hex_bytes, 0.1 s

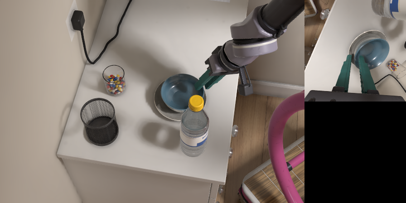R 91 1017 661, -37 92 12, -90 -33 -30, 18. Camera 1933, -3 86 52, 100 4 0

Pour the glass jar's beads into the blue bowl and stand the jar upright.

7F081C7887D285A896C74
